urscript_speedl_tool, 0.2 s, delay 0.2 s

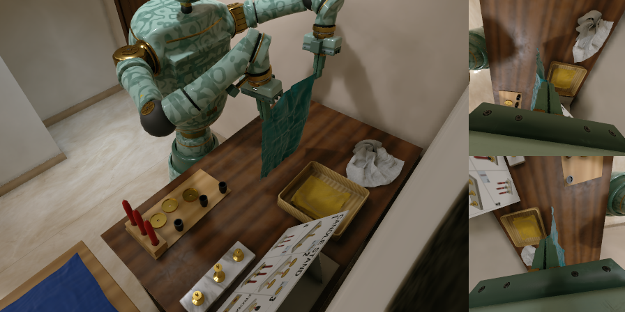R 76 530 676, 17 99 2, -73 11 68, 2. L 268 522 886, 0 99 -17, 74 -12 -66, 2. Base. Camera 897, -2 72 69, 100 2 0

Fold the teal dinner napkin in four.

speedl(in_tool([0.011, 0.033, -0.007, -0.02, 0.02, 0.00]), a=5) # right
rq_move(255) # right
speedl(in_tool([-0.001, -0.033, -0.003, 0.03, 0.07, 0.00]), a=5) # left
rq_move(255) # left
set_base([0.000, 0.000, 0.00])
